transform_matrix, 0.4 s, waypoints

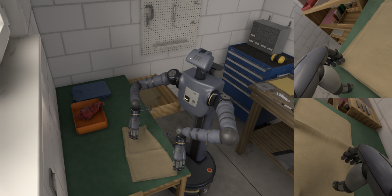R 526 -125 236, 0 0 -100, 69 73 0, 60, tips 15 9 124, 21 84 125, 4 84 125, -12 85 122, -28 87 110. L 468 214 194, 0 0 -100, -76 -65 0, 60, tips 15 -9 124, 21 -84 125, 4 -84 125, -12 -84 122, -28 -87 109. Base. Camera 1172 766 1333, -52 -63 -58, -77 63 1
right matrix: -0.727 0.686 0.001 0.526 0.686 0.727 0.001 -0.125 0.000 0.001 -1.000 0.236; gripper: 0.060; thumb: 0.015 0.009 0.124; index: 0.021 0.084 0.125; middle: 0.004 0.084 0.125; ring: -0.012 0.085 0.122; little: -0.028 0.087 0.110
left matrix: 0.646 -0.764 0.001 0.468 -0.764 -0.646 -0.002 0.214 0.002 0.000 -1.000 0.194; gripper: 0.060; thumb: 0.015 -0.009 0.124; index: 0.021 -0.084 0.125; middle: 0.004 -0.084 0.125; ring: -0.012 -0.084 0.122; little: -0.028 -0.087 0.109
base: 0.000 0.000 0.000

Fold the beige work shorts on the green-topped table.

right matrix: -0.660 0.751 -0.005 0.588 0.751 0.660 0.001 -0.095 0.005 -0.003 -1.000 0.236; ring: -0.012 0.084 0.122
left matrix: 0.627 -0.779 0.009 0.455 -0.779 -0.627 0.008 0.179 -0.001 -0.012 -1.000 0.221; gripper: 0.059; little: -0.028 -0.086 0.109
